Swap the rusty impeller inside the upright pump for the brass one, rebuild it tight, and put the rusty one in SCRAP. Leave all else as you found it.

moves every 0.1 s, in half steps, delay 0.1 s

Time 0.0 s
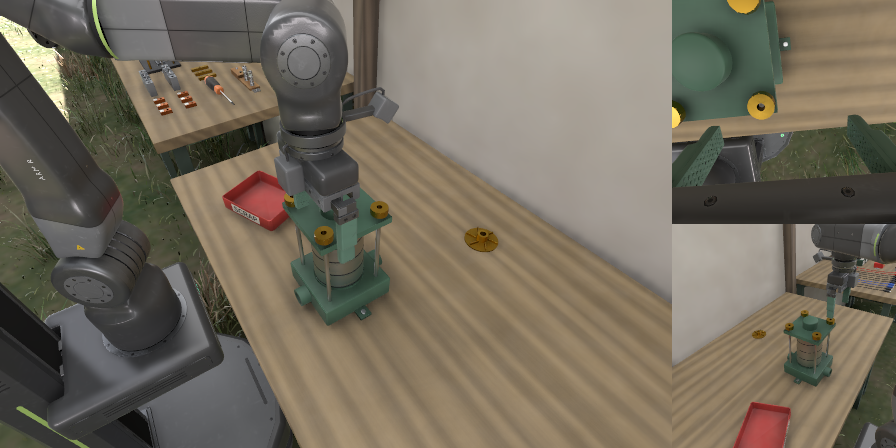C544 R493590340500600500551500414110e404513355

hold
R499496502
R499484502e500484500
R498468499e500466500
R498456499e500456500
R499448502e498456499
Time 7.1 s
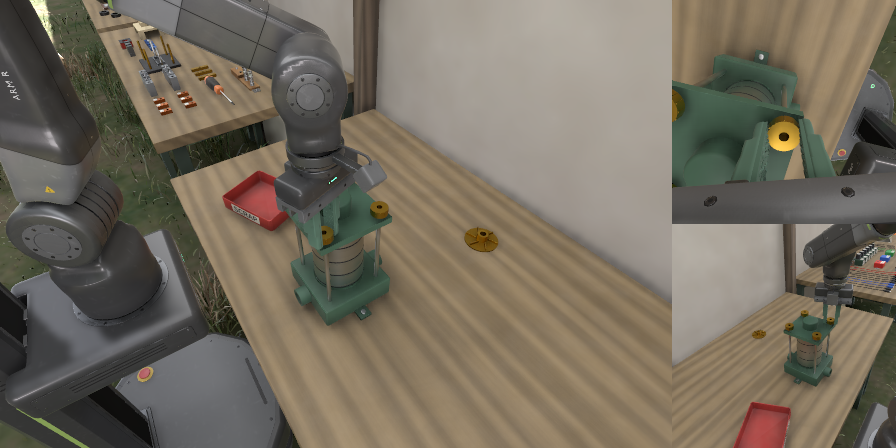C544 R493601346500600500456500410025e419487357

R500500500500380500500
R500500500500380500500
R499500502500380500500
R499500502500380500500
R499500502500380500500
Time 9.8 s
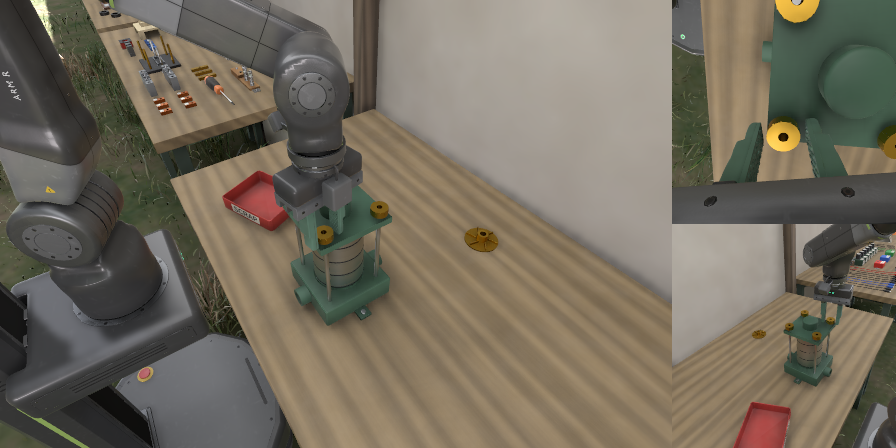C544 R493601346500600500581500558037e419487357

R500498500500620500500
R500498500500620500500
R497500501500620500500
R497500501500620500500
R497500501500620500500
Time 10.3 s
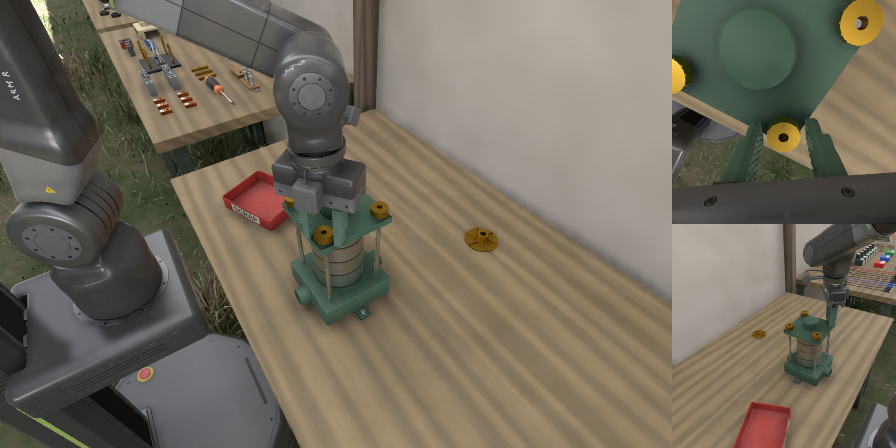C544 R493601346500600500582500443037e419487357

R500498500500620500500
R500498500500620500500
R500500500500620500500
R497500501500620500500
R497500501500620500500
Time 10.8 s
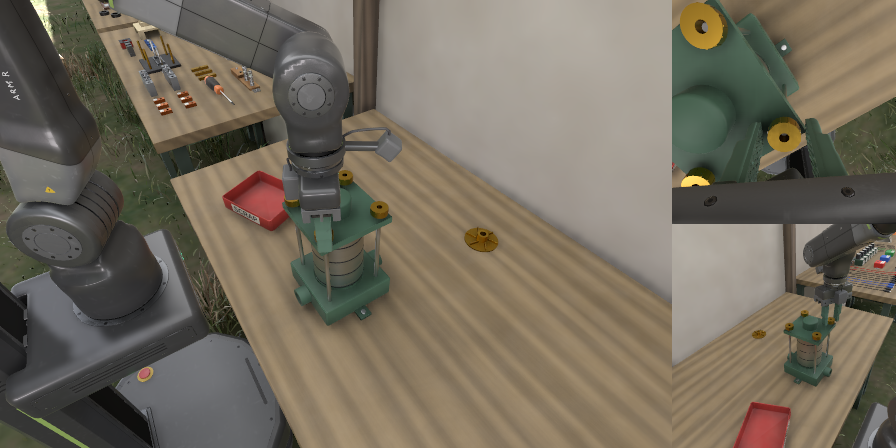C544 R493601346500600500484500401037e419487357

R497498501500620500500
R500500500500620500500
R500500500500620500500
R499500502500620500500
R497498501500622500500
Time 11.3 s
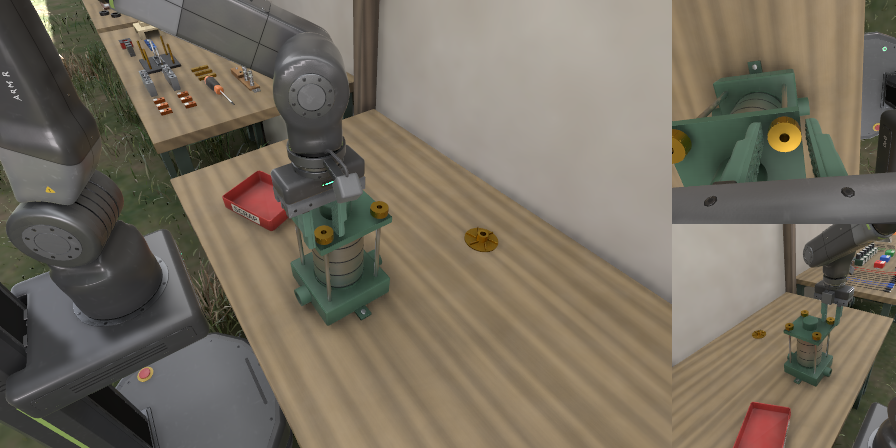C544 R493601346500600500408500461037e419487357

R497498501500622500500
R500498500500620500500
R500500500500620500500
R498500499500620500500
R497500501498612499463
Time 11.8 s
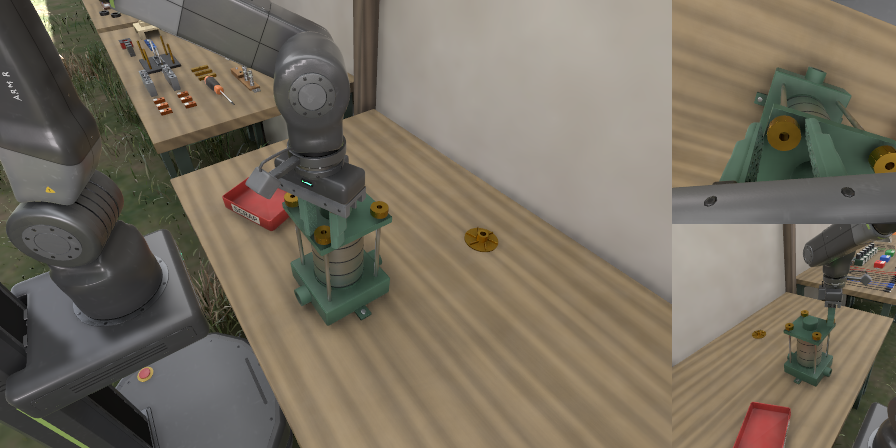C544 R493601346500600500425499566037e419487357

R499498502498570499500
R499498502500526500500
hold
hold
hold
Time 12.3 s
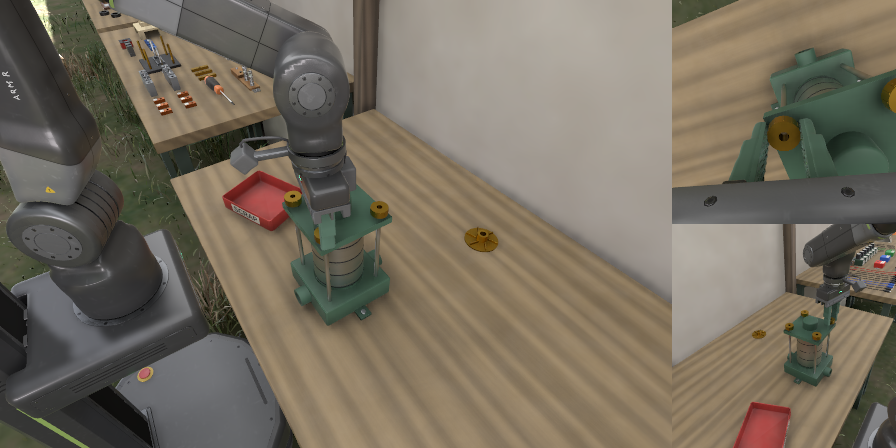C544 R493600346500600500470500595027e419487357

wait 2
R497500501500450500500
R497500501500400500500
R497500501500380500500
R497500501500380500500
R497500501500380500500
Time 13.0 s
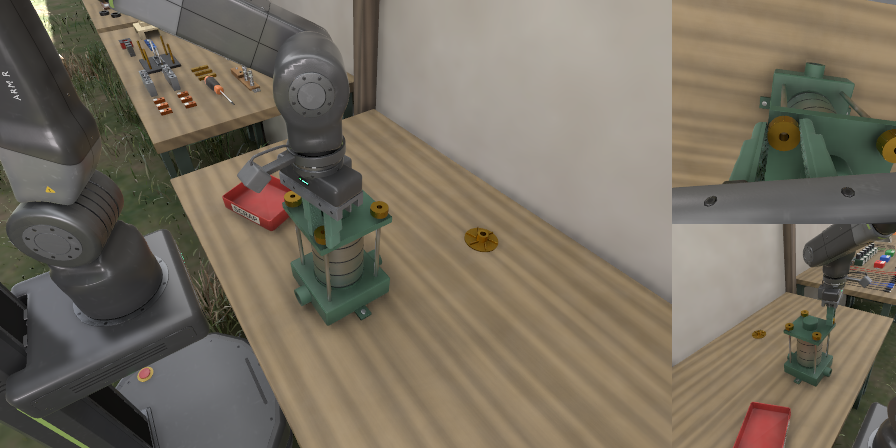C544 R493600346500600500416500554027e419487357

R499500502500380500500
R499500502500380500500
R500500500500380500500
R500500500500380500500
R500500500500380500500
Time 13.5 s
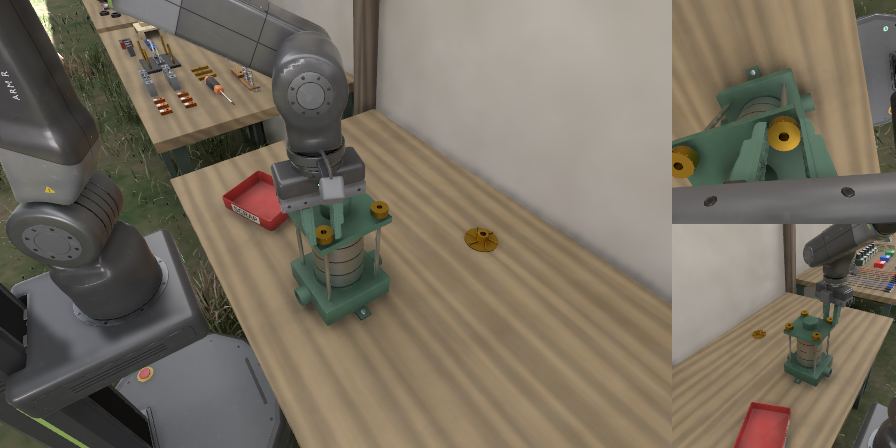C544 R493600346500600500415500448027e419487357

R500500500500380500500
R500500500500378500500
R499500502500378500500
R499500502500380500500
R499500502500380500500
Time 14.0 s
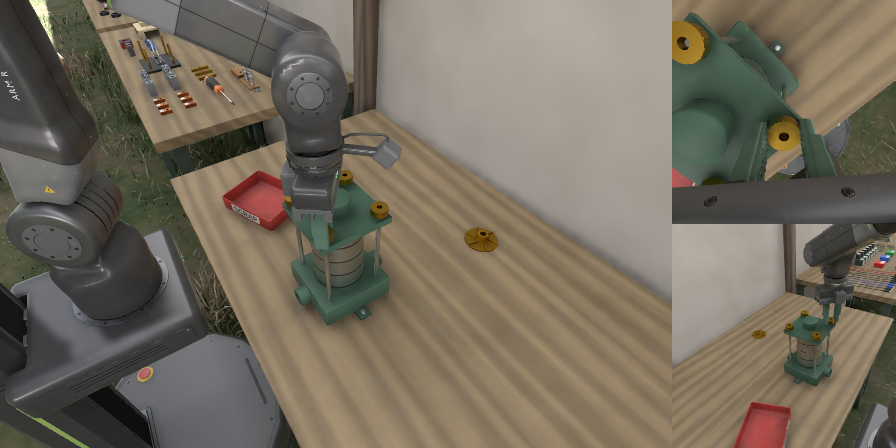C544 R493600346500600500510500401027e419487357

R499500502500380500500
R499500502500380500500
R499500502500380500500
R499500502500380500500
R499500502500380500500
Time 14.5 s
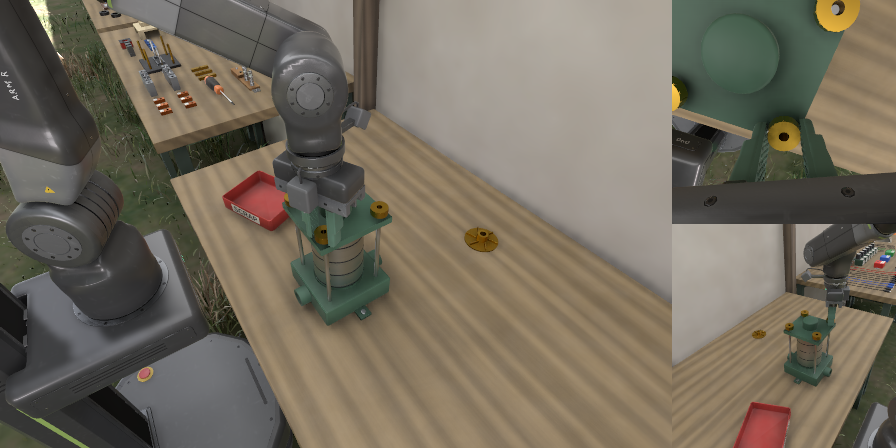C544 R493600346500600500594500466027e419487357

R499500502500380500500
R499500502500380500500
R499500502500378500500
R499500502500378500500
R499500502500380500500
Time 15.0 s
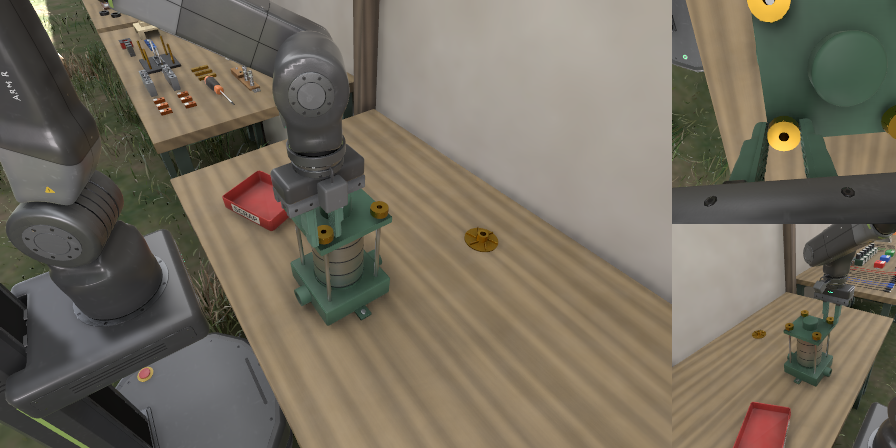C544 R493600346500600500579500561027e419487357

R499500502500388500510
R499500502500430500500
R499500502500474500500
hold
hold
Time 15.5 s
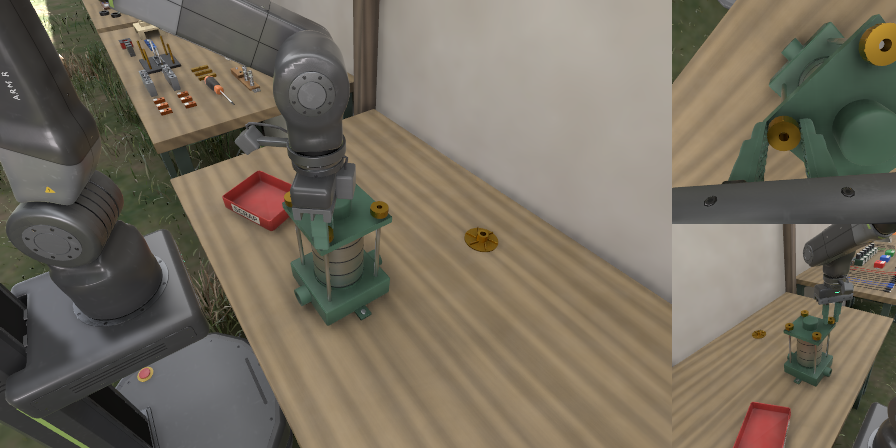C544 R493600346500600500514500599037e419487357

hold
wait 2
R498498499500550500500
R498498499500600500500
R497500501500618500500
R499500502500620500500
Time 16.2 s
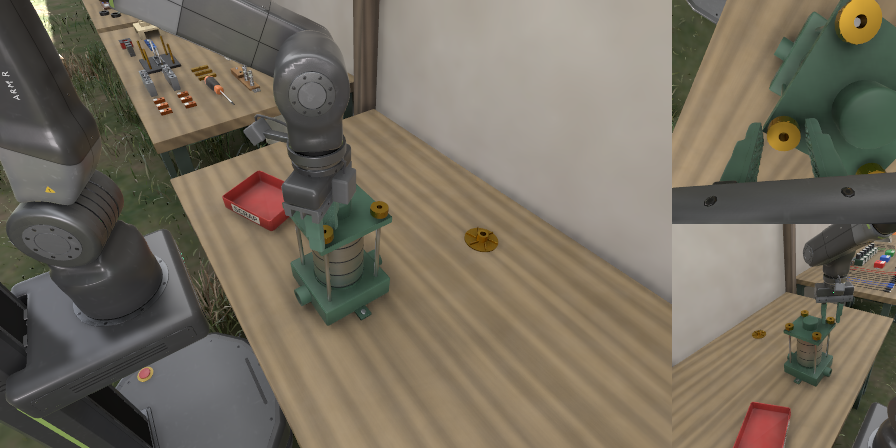C544 R493600346500600500558500582037e419487357

R499500502498620499500
R500498500498620499500
R498498499500620500500
R498500499500620500500
R497500501500620500500
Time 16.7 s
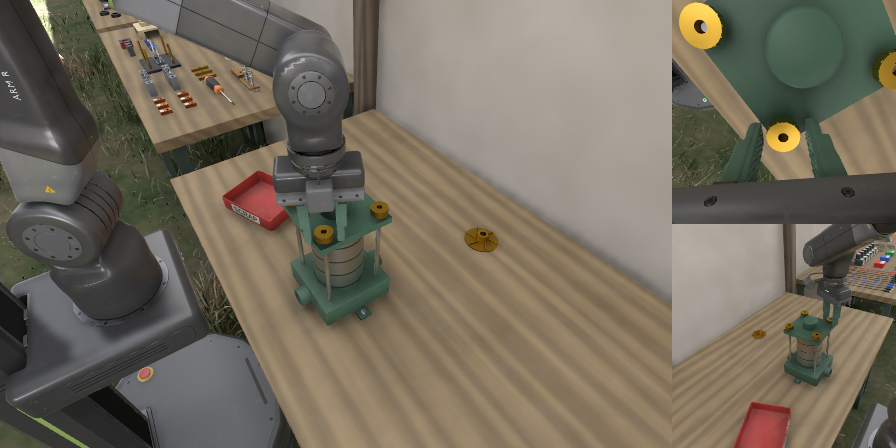C544 R493600346500600500599500484037e419487357

R499500502500620500500
R499498502500620500500
R499498502500620500500
R498500499500620500500
R498500499500622500500
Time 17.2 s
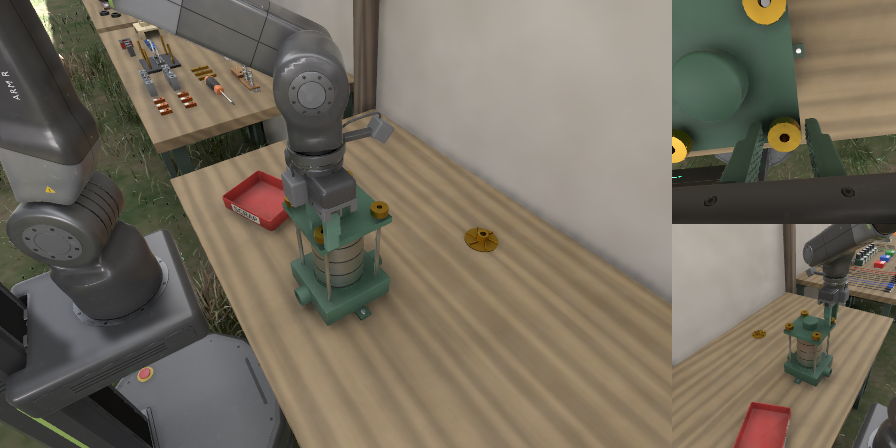C544 R493600347500600500528500404037e419487357

R497500501500622500500
R499498502500620500500
R500498500500620500500
R500500500500620500500
R497500501500620500500
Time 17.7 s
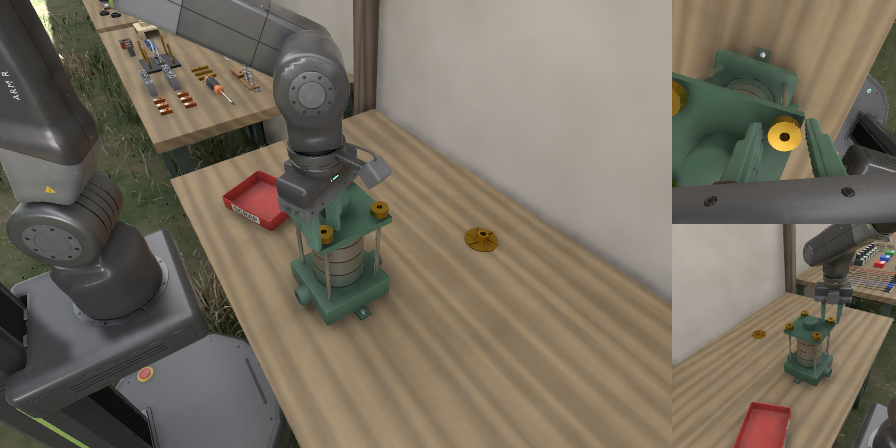C544 R493600346500600500426500433037e419487357

R497500501500620500500
R499498502500620500500
R500498500500620500500
R498500499498620499500
R498500499498620499500
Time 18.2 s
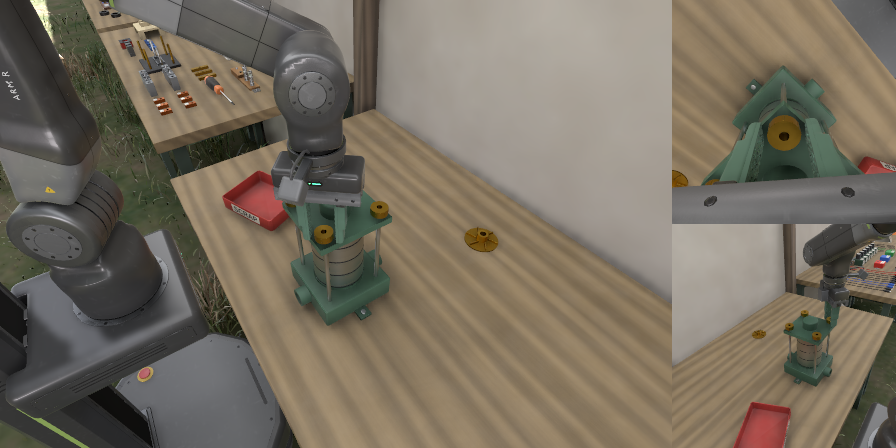C544 R493600346500600500407499538037e419487357

R499498502500620500500
R499498502500612500463
R499500502500570500500
R497500501500526500500
R498500499
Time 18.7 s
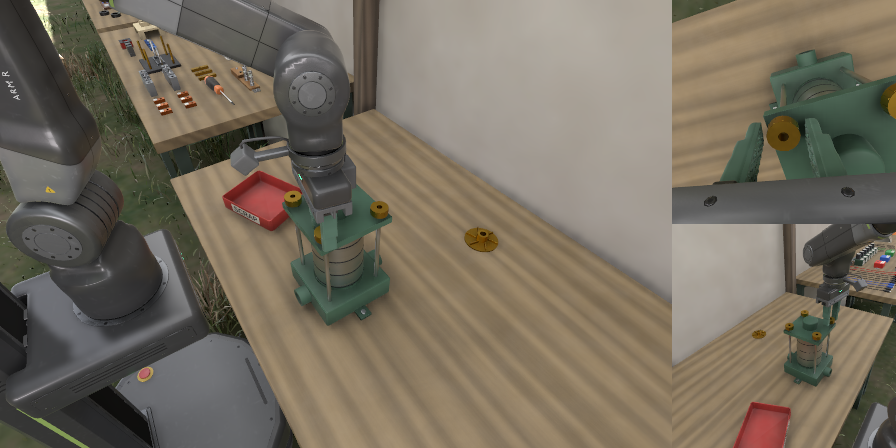C544 R493600347500600500468500595037e419487357

hold
hold
hold
hold
R499498502500450500500
R499498502501400498500
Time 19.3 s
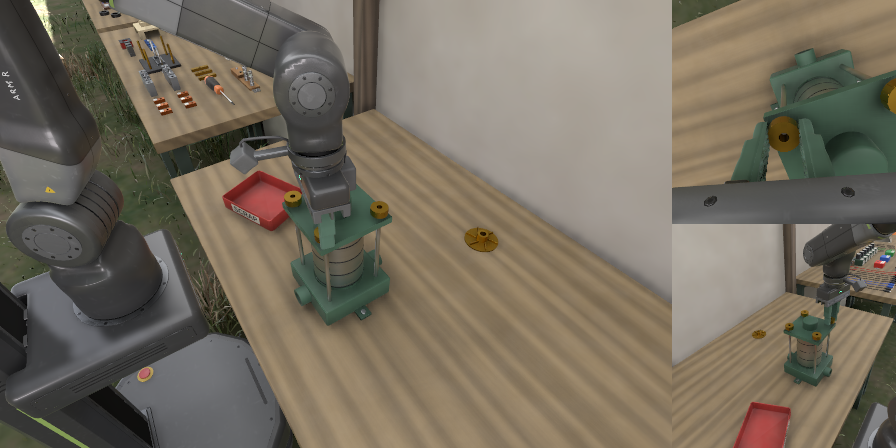C544 R493600346499600500457500590025e419487357

R499498502501382498500
R499498502500380500500
R499498502500380500500
R499498502500380500500
R499498502500380500500
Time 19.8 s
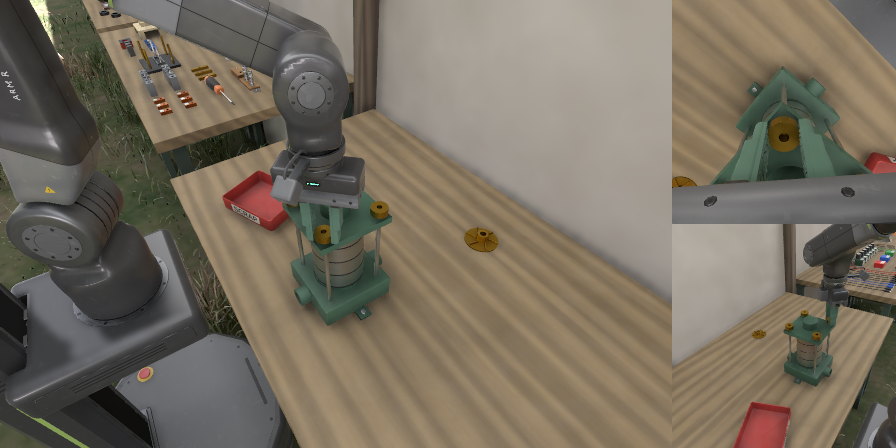C544 R493600346500600500401500512025e419487357

R499498502500380500500
R499498502500380500500
R499498502500378500500
R499498502500378500500
R499498502500380500500
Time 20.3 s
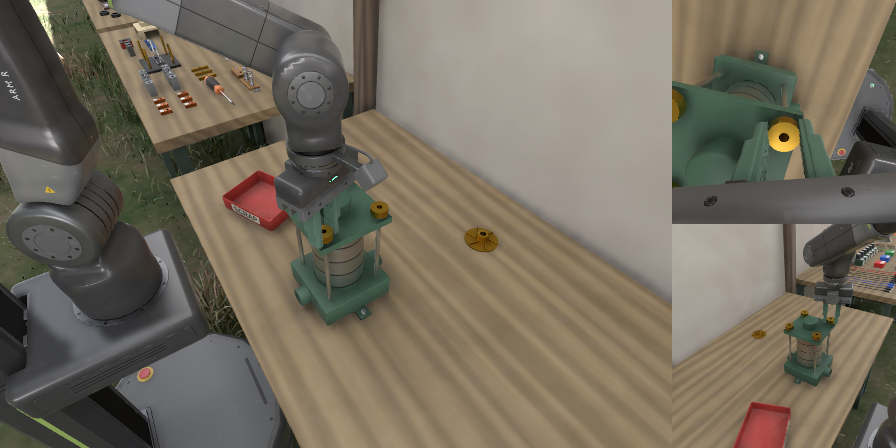C544 R493600346500600500456500410025e419487357

R499498502500380500500
R499498502500380500500
R499498502500380500500
R499498502500380500500
R499498502500380500500
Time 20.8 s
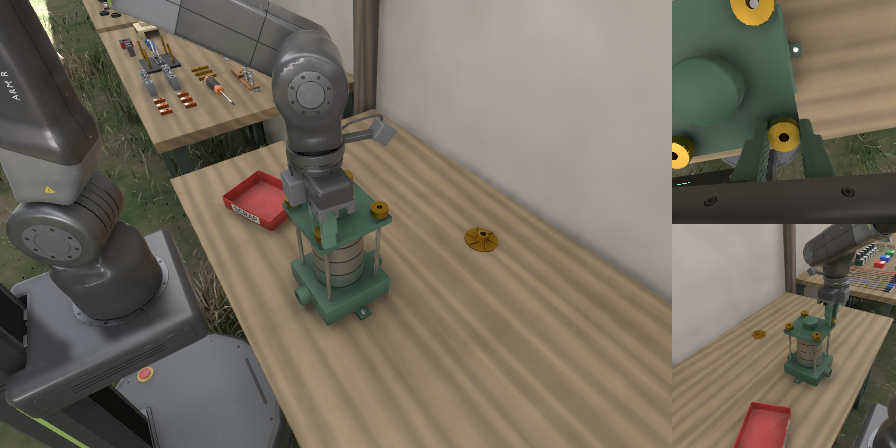C544 R493600346500600500561500421025e419487357

R499498502500380500500
R499498502500380500500
R499498502500380500500
R499498502500380500500
R499498502500380500500
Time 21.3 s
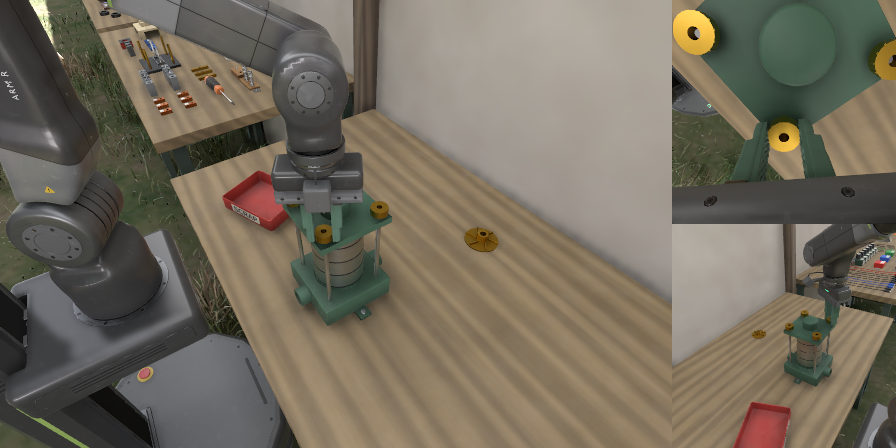C544 R493600346500600500598500521025e419487357

R499498502500378500500
R499498502500378500500
R499498502500380500500
R499498502500388500512
R499498502500430500500
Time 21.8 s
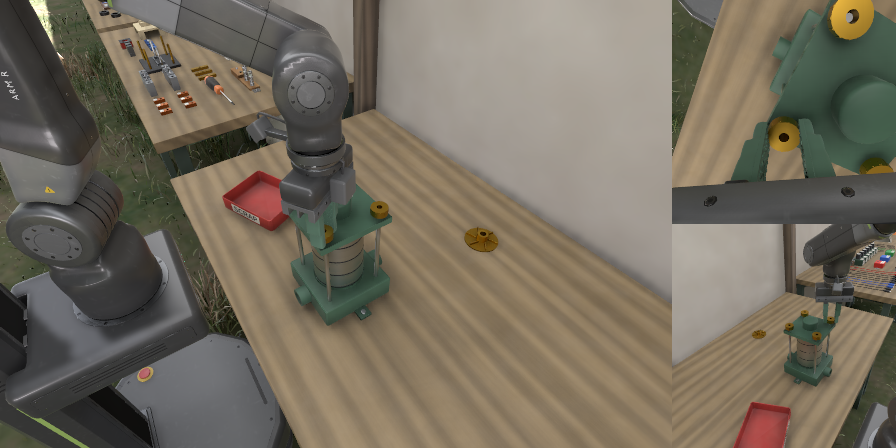C544 R493600346500600500526500597025e419487357

R499498502500474500500
hold
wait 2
R498500499
hold
hold
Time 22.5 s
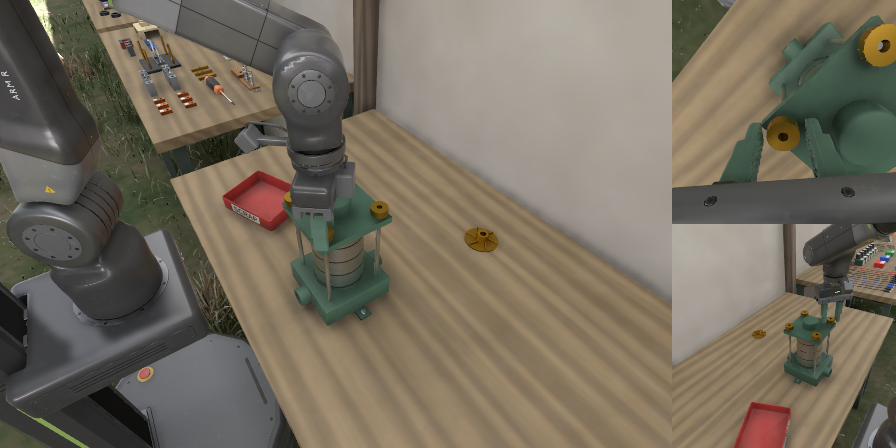C544 R493600346500600500514500599037e419487357

hold
R499500502500550500500
R499500502500600500500
R498498499500618500500
R498498499500620500500
R499498502500620500500
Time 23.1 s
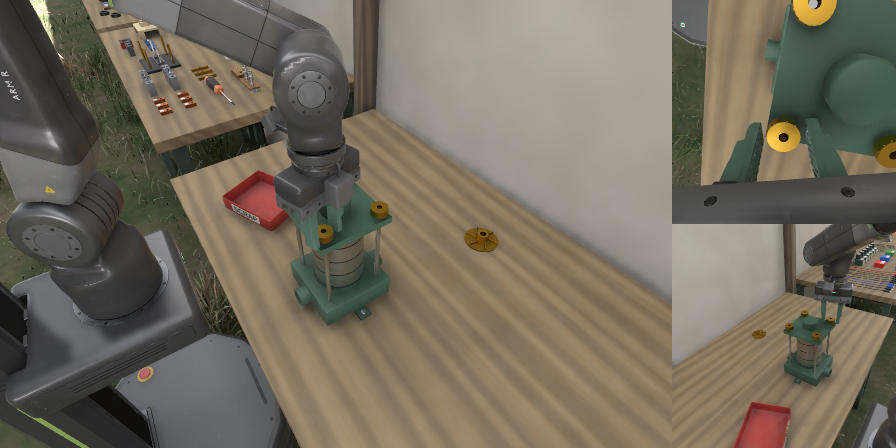C544 R493600346500600500581500558037e419487357

R499500502500620500500
R498500499500620500500
R498500499500620500500
R499498502500620500500
R499498502500620500500
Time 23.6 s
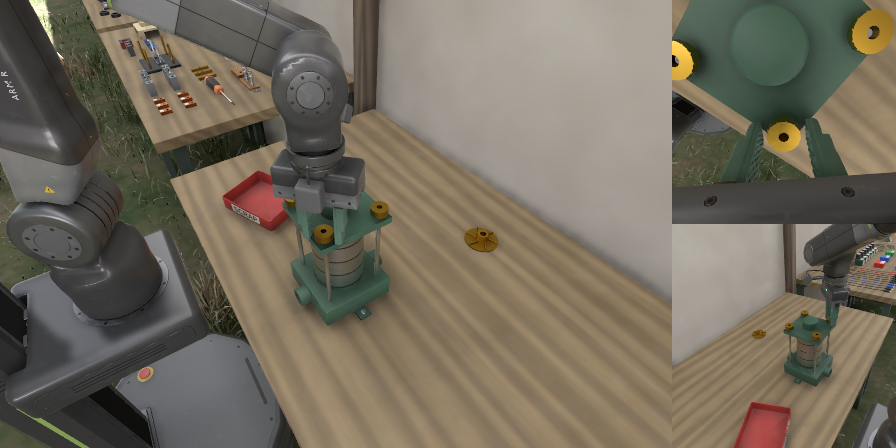C544 R493600346500600500588500452037e419487357

R497500501500620500500
R498500499500620500500
R500498500500620500500
R500498500500620500500
R497500501500620500500
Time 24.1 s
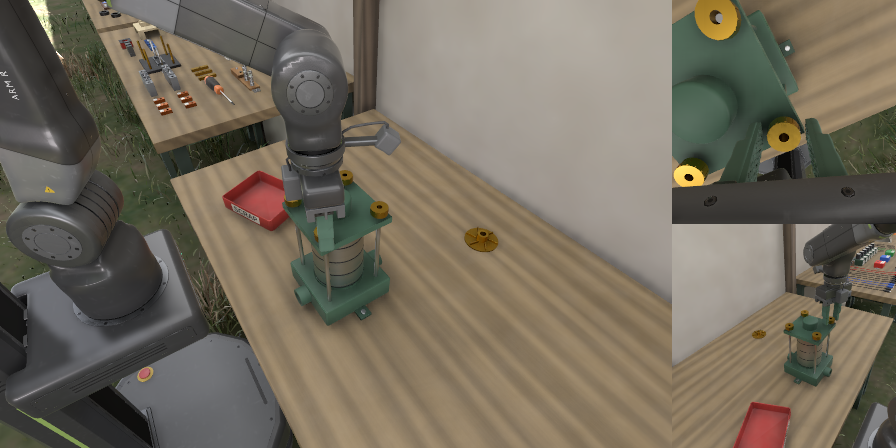C544 R493600346500600500495500400037e419487357

R497500501500622500500
R499500502500622500500
R499500502500620500500
R500498500500620500500
R498498499500620500500
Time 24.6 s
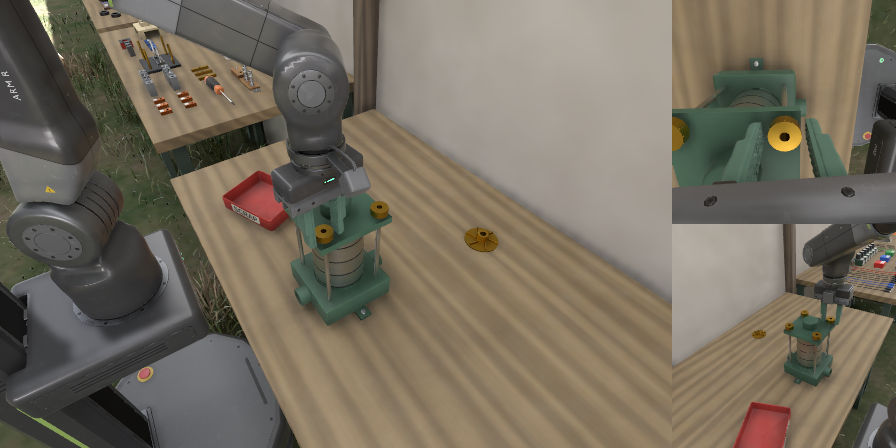C544 R493600347500600500413500451037e419487357

R498500499501620498500
R497500501501620498500
R499498502500620500500
R499498502500620500500
R500500500500620500500
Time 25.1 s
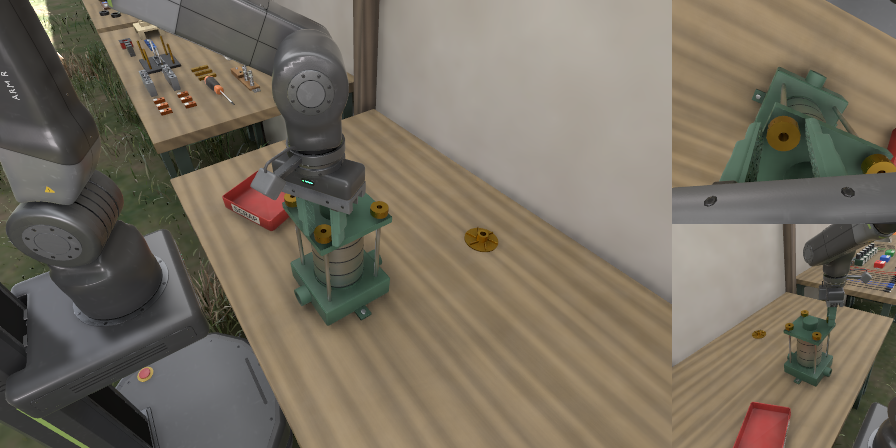C544 R493600347500600500425500566037e419487357

R498500499500612500463
R498500499500570500500
R499498502500526500500
R499498502
hold
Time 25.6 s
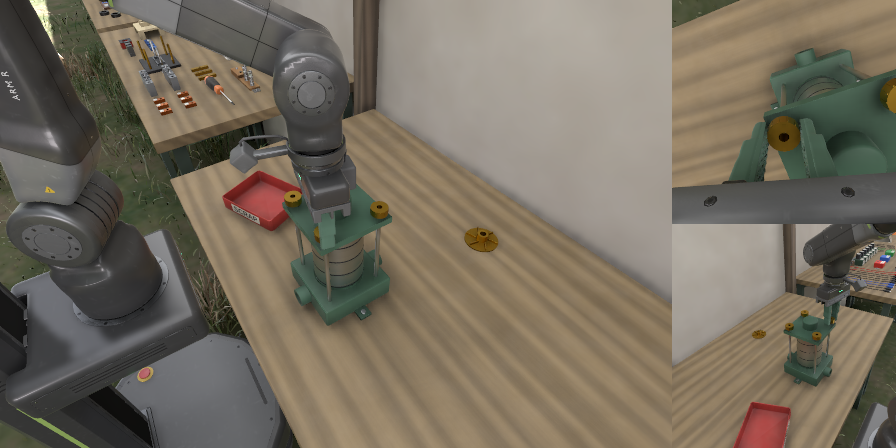C544 R493600346500600500470500595027e419487357

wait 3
R499498502500450500500
R499498502500400500500
R499498502500382500500
R499498502500380500500
R499498502500380500500
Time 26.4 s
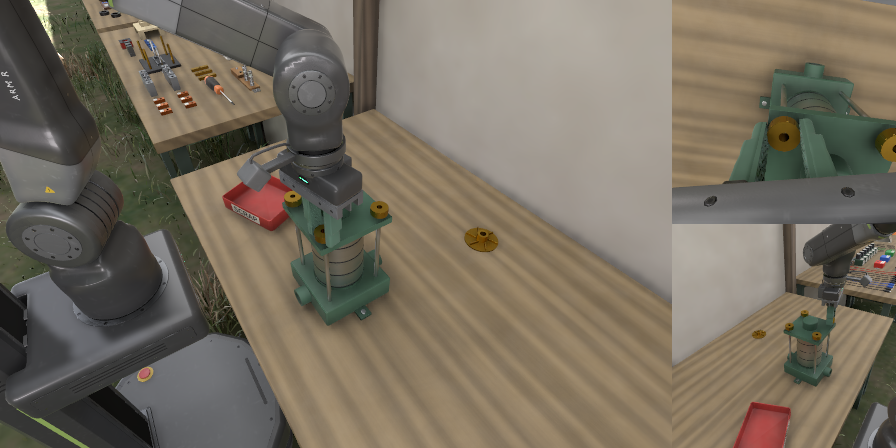C544 R493600346500600500422500563027e419487357

R499498502500380500500
R499498502500380500500
R499498502500378500500
R499498502500378500500
R499498502500380500500
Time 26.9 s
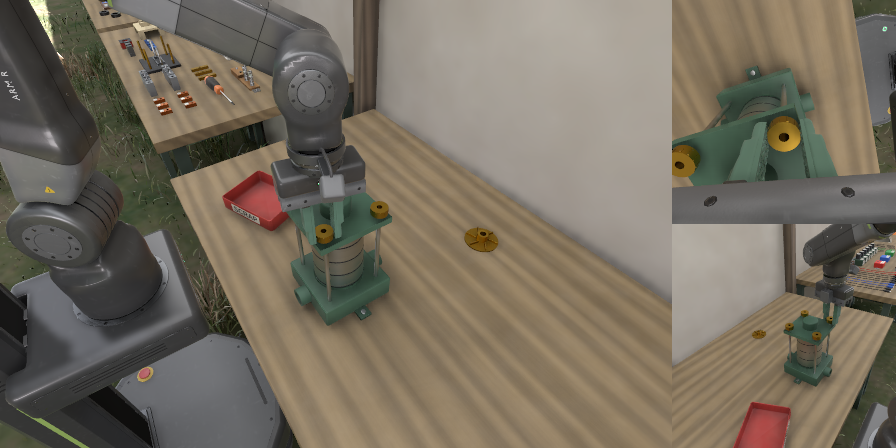C544 R493600346500600500410500457027e419487357

R499498502500380500500
R499498502502380501500
R499498502500380500500
R499498502500380500500
R499498502500380500500
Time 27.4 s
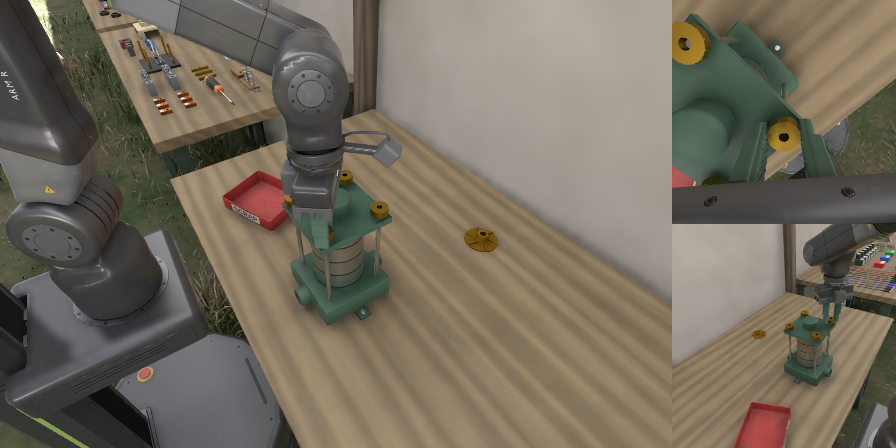C544 R493600346500600500510500401027e419487357

R499498502500380500500
R499498502500380500500
R499498502500380500500
R499498502500380500500
R499498502500380500500
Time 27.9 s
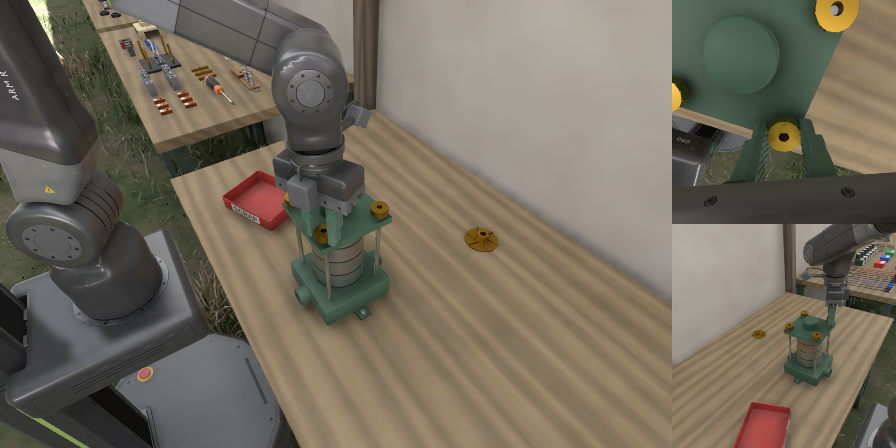C544 R493600346500600500590500455027e419487357

R499498502500378500500
R499498502500378500500
R499498502500380500500
R499498502500380500500
R499498502500380500500
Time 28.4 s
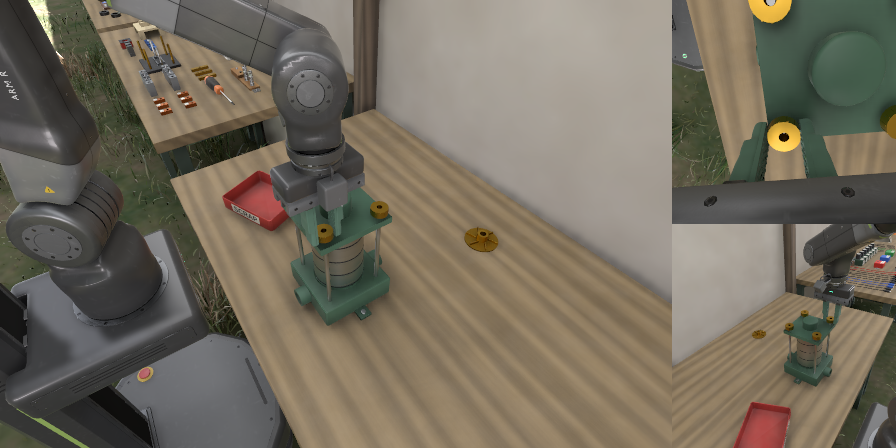C544 R493600346500600500579500562027e419487357

R499498502500388500510
R499498502500430500500
R499498502500474500500
hold
hold
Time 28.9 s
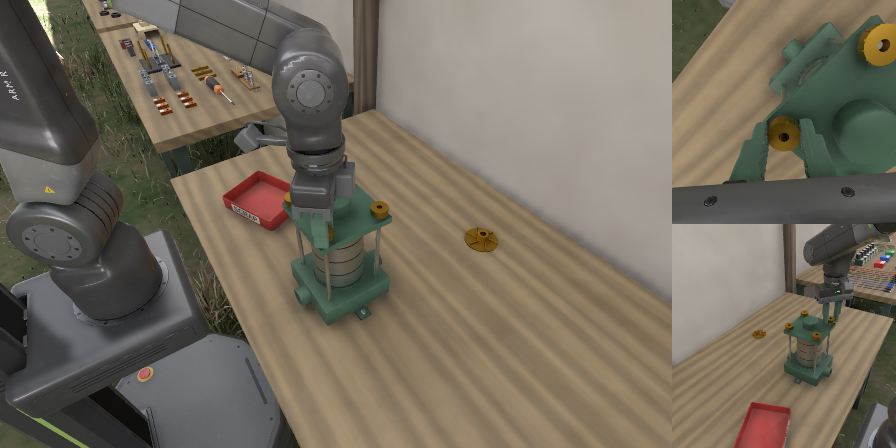C544 R493600346500600500514500599037e419487357

hold
R498500499
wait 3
R497500501500548500500
R497500501500596500500
R499498502500614500500
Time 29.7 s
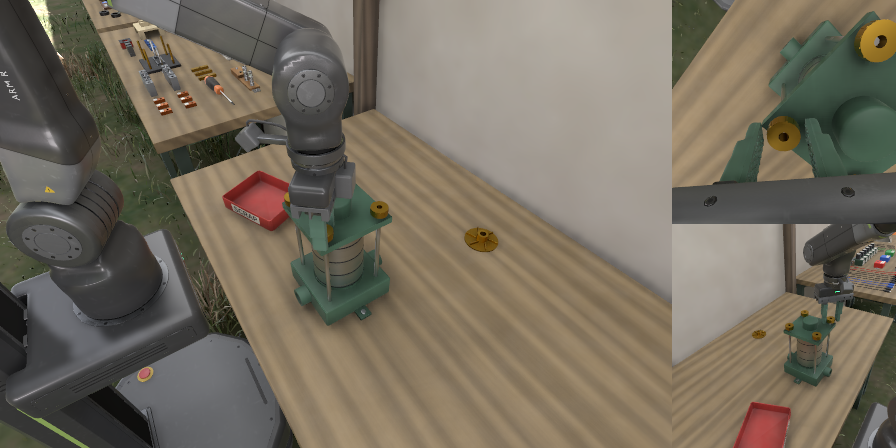C544 R493600346500600500528500596037e419487357

R500498500500616500500
R500500500500616500500
R498500499500616500500
R497500501500616500500
R499500502500616500500
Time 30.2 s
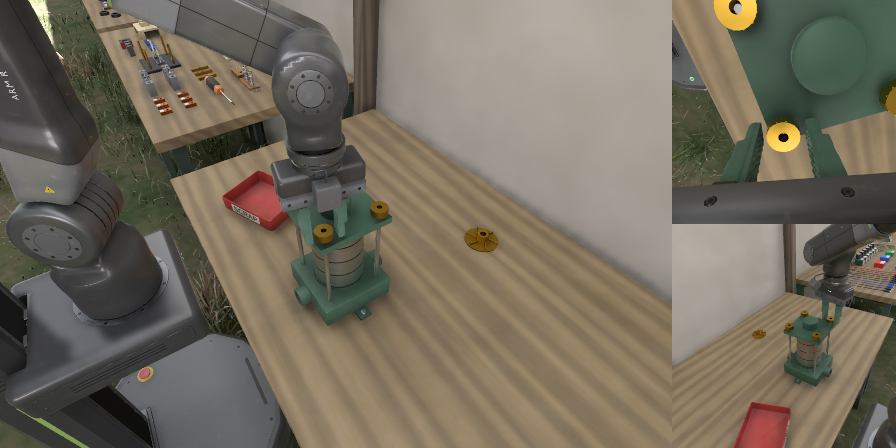C544 R493600346500600500599500511037e418487357

R499500502500616500500
R500498500500616500500
R498498499500616500500
R497500501500610500463
R497500501500570500500
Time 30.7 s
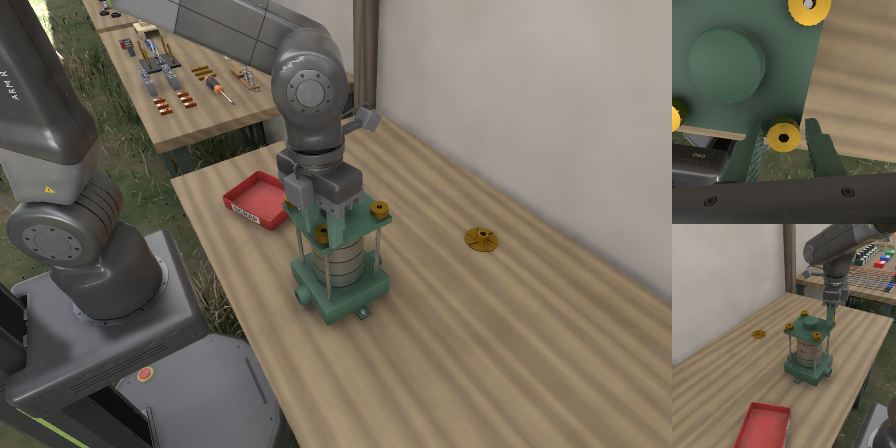C544 R493600346500600500556500417037e418487357

hold
hold
hold
hold
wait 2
R499498502500452500500
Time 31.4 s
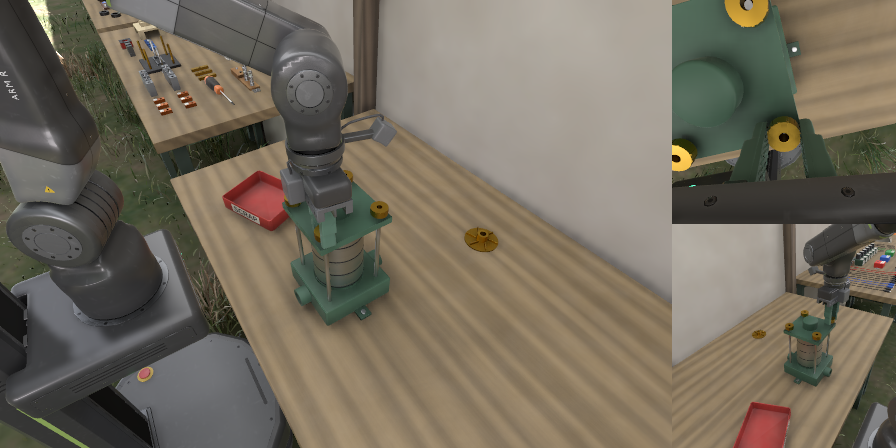C544 R493600346500600500539500408026e418487357

R499498502500404500500
R499498502500386500500
R499498502500384500500
R499498502500384500500
R499498502500384500500
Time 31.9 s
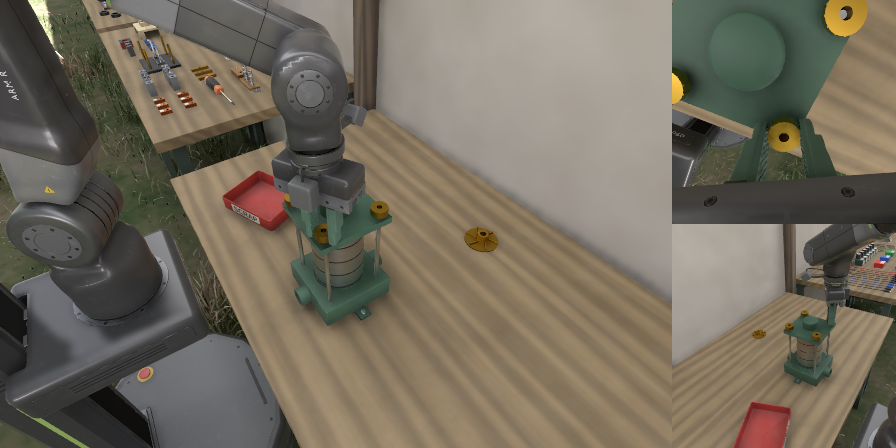C544 R493600346500600500596500472026e418487357

R499498502500384500500
R499498502500384500500
R499498502500384500500
R499500502500384500500
R497500501500384500500
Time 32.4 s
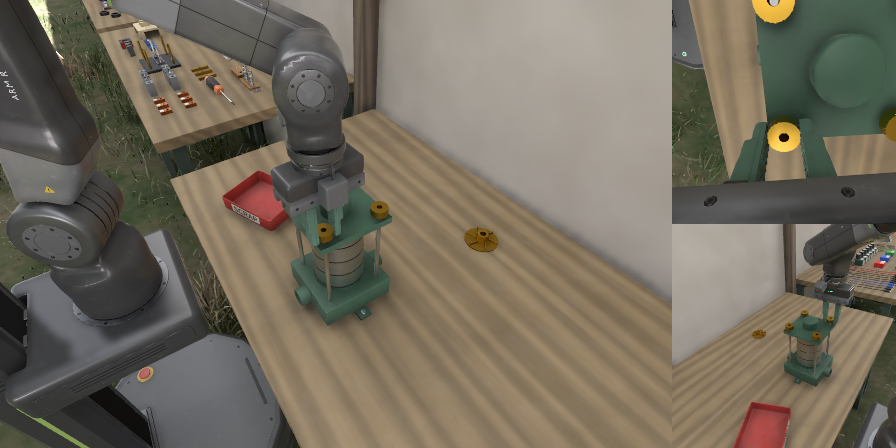C544 R493600346500600500570500571026e419487357

R497498501500392500500
R499496502500432500500
R499492502500474500500
hold
hold
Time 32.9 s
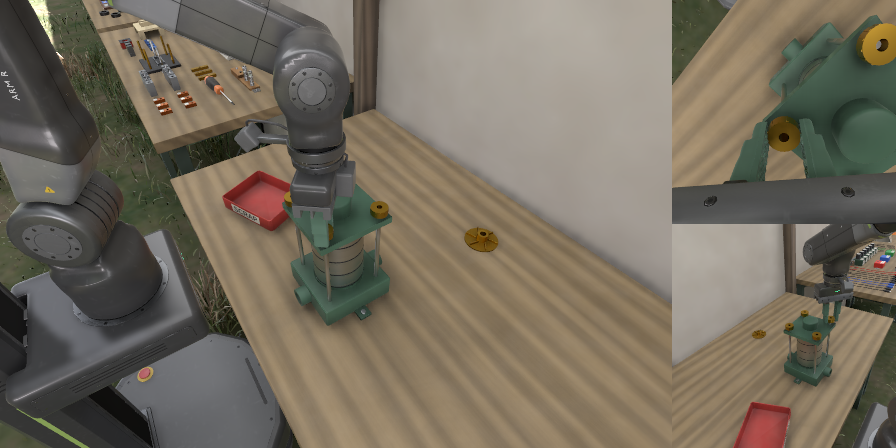C544 R493599346500600500514500599026e418487357

hold
R498496499
R499488497500504500500
R508468488500524500500
R518454478500546500500
R532462460500558500500
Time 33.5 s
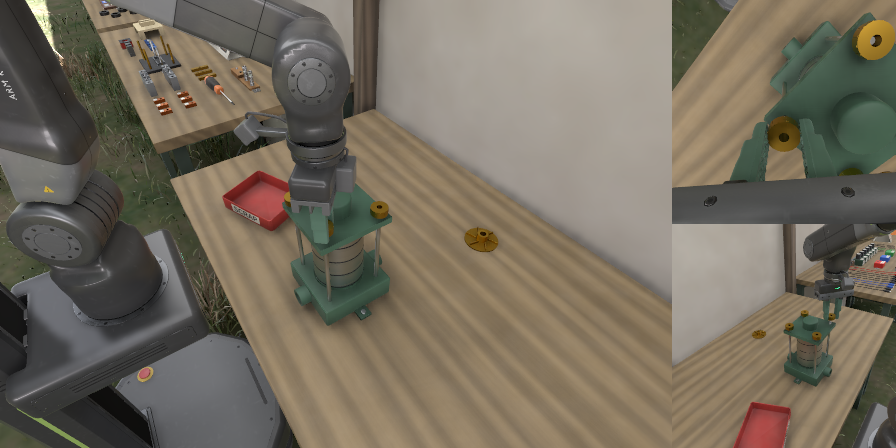C544 R495594345500600500526500596026e417487356

R542480447500562500500
R551502434500570500500
R556520430498576499500
R550544436498580499500
R543566446498582499500
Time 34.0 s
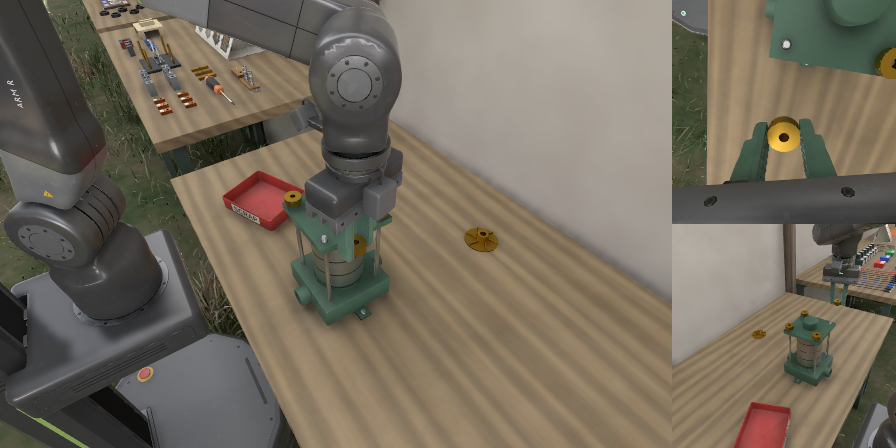C544 R507594329500600501579500561026e432491351

R532584460498584499500
R521594472498584499500
R510598485500584500500
R504600493500584500500
R501602498498584499500
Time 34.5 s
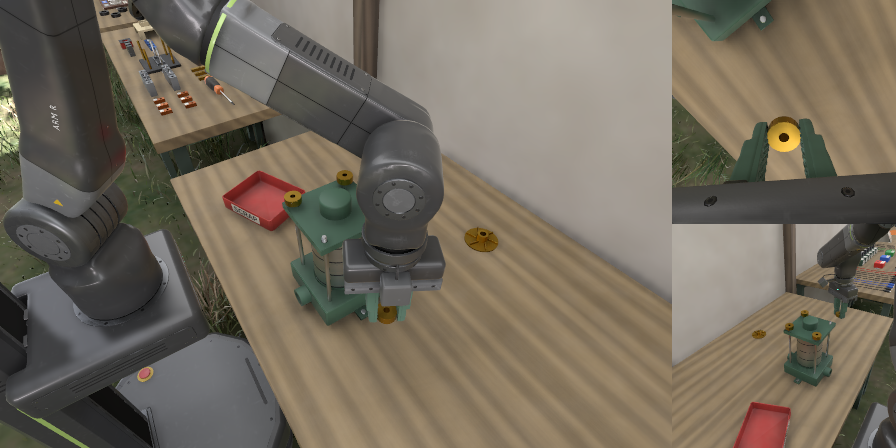C544 R514615320500600500600500495026e448498347

R499600502498584499500
R496598503500582500500
R497590501501576498500
R497570501501560498500
R497548501498542499500
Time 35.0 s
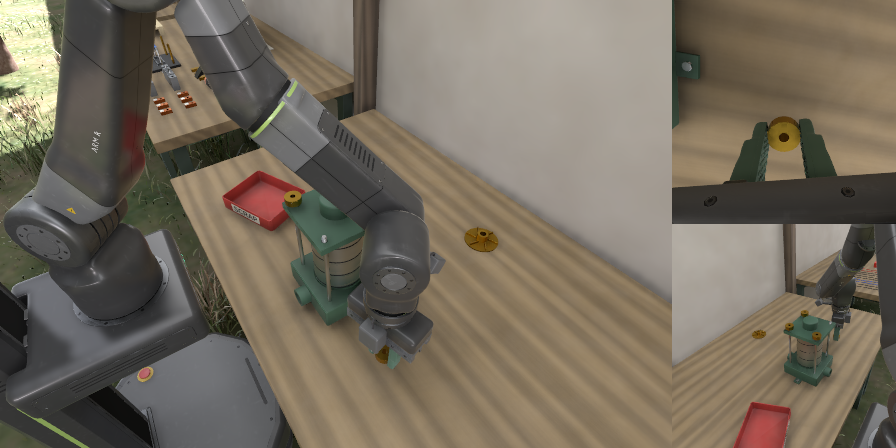C544 R515643320500600500569500427026e465510344

R497528501498522499500
R499514502500508500520
R498504499
R498500499
R497500501
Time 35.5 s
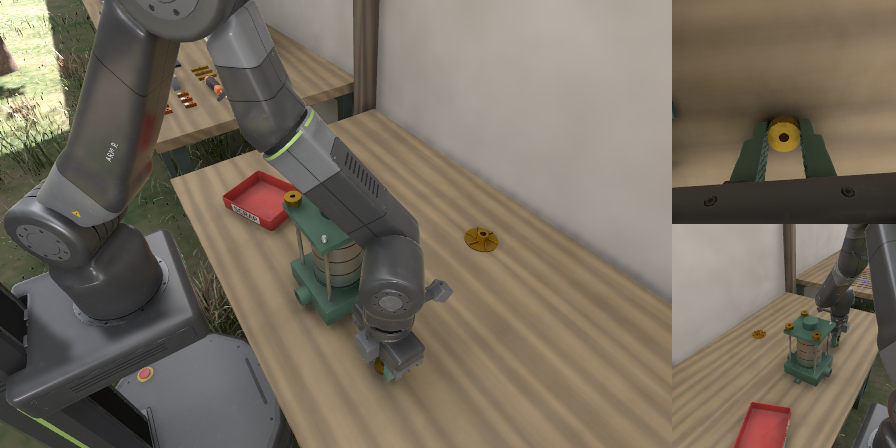C544 R515650320500600500552500415026e470514344

hold
hold
hold
hold
R497476501500516500500
R497452501500534500500
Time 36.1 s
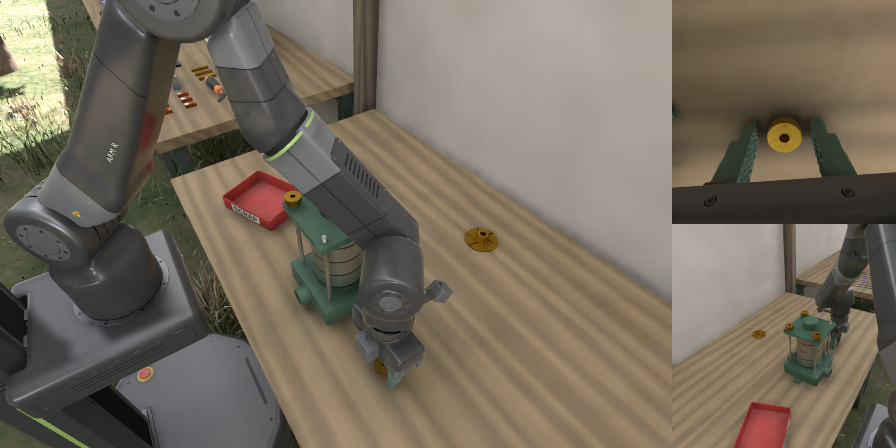C544 R515650320499600500551500414046e469513344

R499426502501554498500
R499408502500568500500
R498396504500576500500
R495396509500580500500
R495396515500580500500
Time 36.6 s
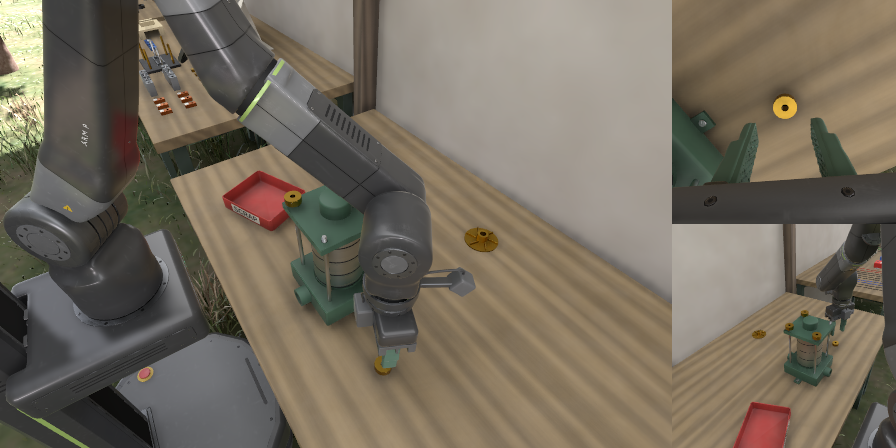C544 R515628321500600500496500400046e453501347

R493398523500580500500
R490402533500580500500
R489406544500580500500
R487414556500580500500
R483426570502580501500
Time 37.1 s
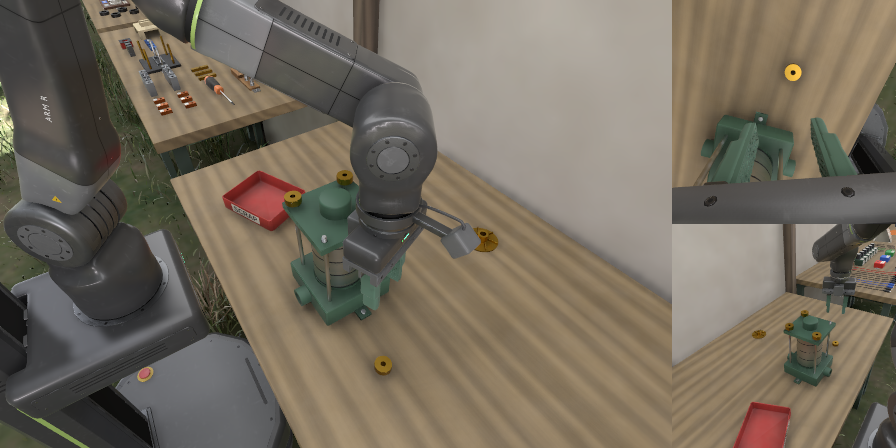C544 R513604328501600500434500425046e439494351

R481442582502580501500
R481456591500580500500
R478472596500580500500
R476486600502580501500
R478496601502580501500
